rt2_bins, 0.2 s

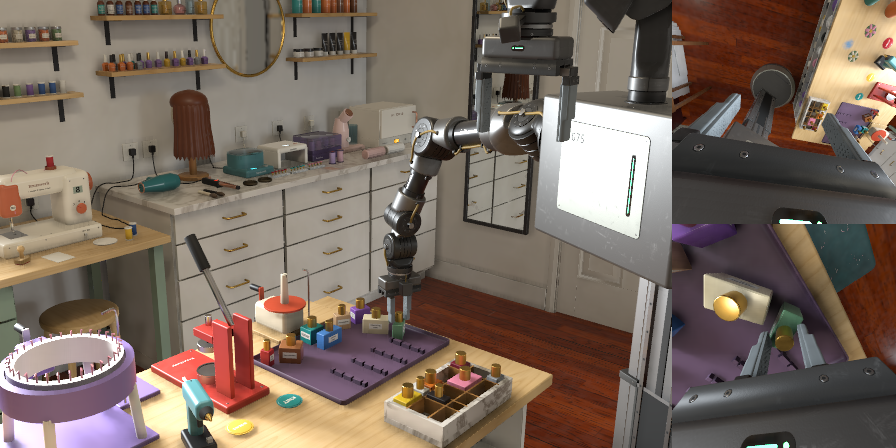R 175 -698 62, 0 0 -100, -100 -7 0, 36. L 400 149 724, 0 0 -100, 45 -89 0, 110. Base. Camera 981 989 881, -33 -90 -28, -94 35 -1

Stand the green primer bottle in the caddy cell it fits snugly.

0 128 128 128 128 128 128 249 128 128 128 128 128 128 0 128 128 128
